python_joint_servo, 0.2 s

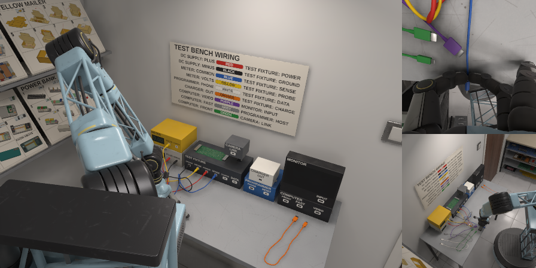R joints -38 64 -29 126 101 24 28, 514 65 7, -1 -6 -100, -29 -96 6, 0, tips 0 -14 158, 30 115 165, 0 7 160, -30 119 162. Torso joints 677. Base. Camera -403 -237 975, 85 12 -52, 15 -99 2
arm.servo_j([-0.664, 1.124, -0.513, 2.191, 1.768, 0.418, 0.490])
arm.gripper.move(0.000)
arm.move_thumb(0.000, -0.014, 0.158)
arm.move_index(0.030, 0.115, 0.165)
arm.move_middle(0.000, 0.007, 0.160)
arm.move_ring(-0.030, 0.119, 0.162)
torso.move(0.677)
base.move(0.000, 0.000, 0.000)

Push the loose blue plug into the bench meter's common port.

arm.servo_j([-0.664, 1.092, -0.516, 2.206, 1.726, 0.409, 0.519])
arm.move_thumb(0.000, -0.012, 0.157)
arm.move_middle(0.000, 0.002, 0.158)
arm.move_ring(-0.030, 0.112, 0.168)
